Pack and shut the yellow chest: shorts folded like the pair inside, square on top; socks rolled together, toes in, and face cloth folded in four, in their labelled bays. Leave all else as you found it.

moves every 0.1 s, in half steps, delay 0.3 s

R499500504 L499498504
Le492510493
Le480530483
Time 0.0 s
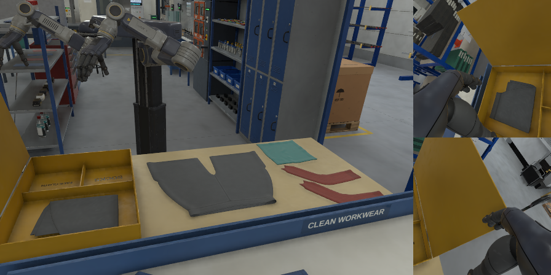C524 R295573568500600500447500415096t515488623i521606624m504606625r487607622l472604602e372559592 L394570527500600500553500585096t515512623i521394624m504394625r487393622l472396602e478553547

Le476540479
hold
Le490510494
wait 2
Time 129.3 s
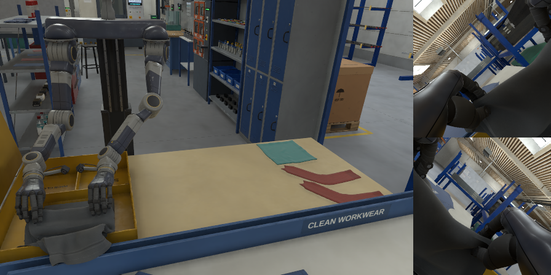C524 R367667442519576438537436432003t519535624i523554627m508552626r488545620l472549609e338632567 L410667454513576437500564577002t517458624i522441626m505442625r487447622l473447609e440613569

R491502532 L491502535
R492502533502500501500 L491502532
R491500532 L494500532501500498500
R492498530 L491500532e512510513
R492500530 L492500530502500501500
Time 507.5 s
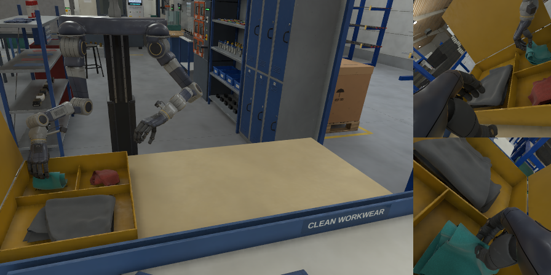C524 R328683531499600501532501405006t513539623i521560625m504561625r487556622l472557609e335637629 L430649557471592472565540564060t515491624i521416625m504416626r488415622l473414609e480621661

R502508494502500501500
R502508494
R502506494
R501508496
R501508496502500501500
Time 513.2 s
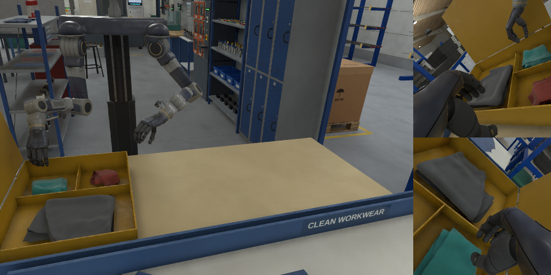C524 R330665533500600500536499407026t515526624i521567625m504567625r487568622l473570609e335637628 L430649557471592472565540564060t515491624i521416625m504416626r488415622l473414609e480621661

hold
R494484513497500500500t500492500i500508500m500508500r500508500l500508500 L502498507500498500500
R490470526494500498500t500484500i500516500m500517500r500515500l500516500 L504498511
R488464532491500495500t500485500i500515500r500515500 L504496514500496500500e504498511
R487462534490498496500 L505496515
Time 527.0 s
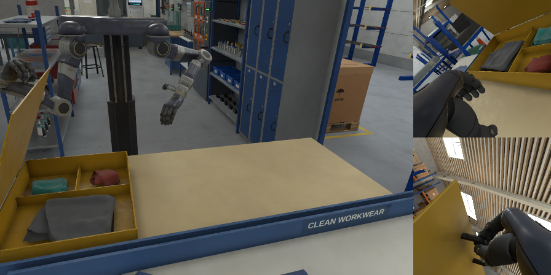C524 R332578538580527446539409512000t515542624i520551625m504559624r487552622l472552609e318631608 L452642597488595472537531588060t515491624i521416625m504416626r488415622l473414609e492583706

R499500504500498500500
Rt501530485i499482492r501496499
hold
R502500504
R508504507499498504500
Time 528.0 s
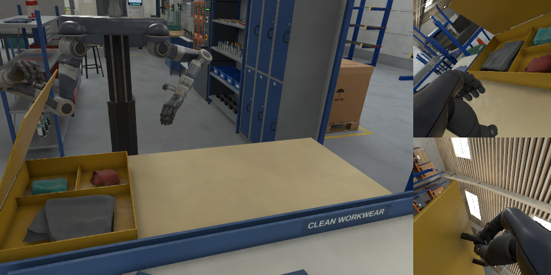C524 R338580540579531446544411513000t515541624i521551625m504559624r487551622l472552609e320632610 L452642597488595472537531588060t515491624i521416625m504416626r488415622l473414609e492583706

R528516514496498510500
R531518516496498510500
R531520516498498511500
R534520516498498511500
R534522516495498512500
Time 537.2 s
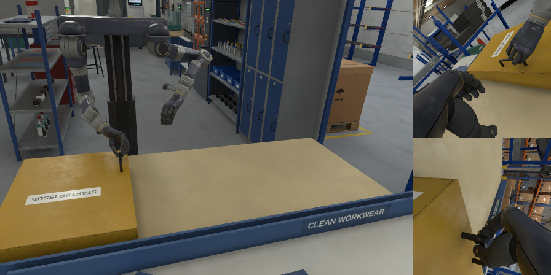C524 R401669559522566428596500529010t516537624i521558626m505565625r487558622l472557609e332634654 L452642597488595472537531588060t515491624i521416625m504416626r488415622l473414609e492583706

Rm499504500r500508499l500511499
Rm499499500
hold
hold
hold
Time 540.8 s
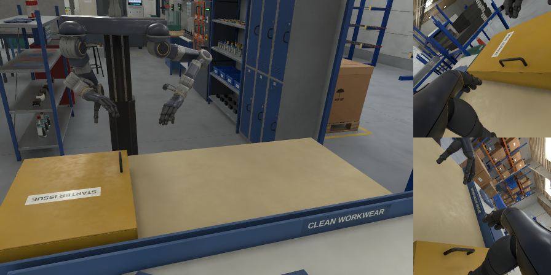C524 R382632580529589467590462477096t515488623i521606624m504606625r487607622l472604602e342628668 L452642598488595472537531588096t515512623i521394624m504394626r488394622l472396602e492583706

R474494496515510492500
R474496496515510492500
R478498494512508492500
R487500497507504495500
R494500500
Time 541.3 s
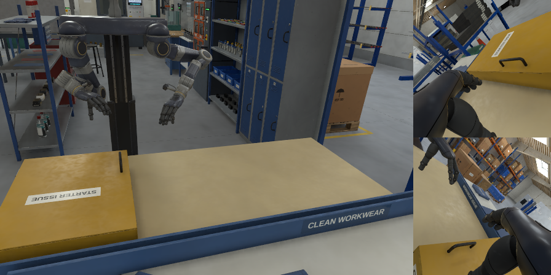C524 R375629579535591477582458462096t515488623i521606624m504606625r487607622l472604602e344630663 L452642597488595472537531588096t515512623i521394624m504394626r488394622l472396602e492583706

hold
hold
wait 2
L494498500
hold
hold
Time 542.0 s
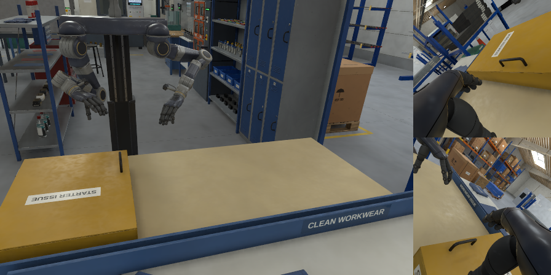C524 R373629579537591481580458457096t515488623i521606624m504606625r487607622l472604602e344631662 L452642598488595472537531588096t515512623i521394624m504394626r488393622l472396602e492583706

hold
hold
hold
hold
hold
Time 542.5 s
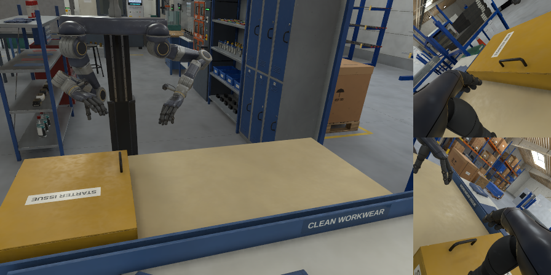C524 R373629579537591481580458457096t515488623i521606624m504606625r487607622l472604602e344631662 L452642597488595472537531588096t515512623i521394624m504394626r488393622l472396602e492583706

hold
hold
hold
hold
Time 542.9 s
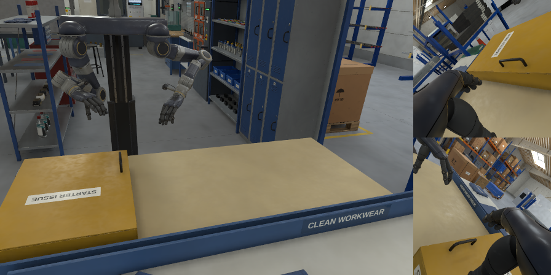C524 R373629579537591481580458457096t515488623i521606624m504606625r487607622l472604602e344631662 L452642597488595472537531588096t515512623i521394624m504394626r488393622l472396602e492583706

hold
hold
hold
hold
hold
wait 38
done
